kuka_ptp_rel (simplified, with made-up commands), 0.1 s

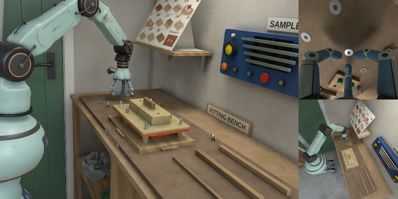R joints -31 46 79 -5 51 34, 496 309 46, -1 -1 -100, 100 1 -1, 33, tips 0 -25 132, 21 12 133, -21 12 133. Torso joints 291. Base. Camera -24 -1071 475, 43 86 -29, 90 -43 6

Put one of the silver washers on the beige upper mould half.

PTP_REL {A1 0.05, A2 0.56, A3 0.61, A4 -0.14, A5 -1.79, A6 0.11}
GRIP(32.9)
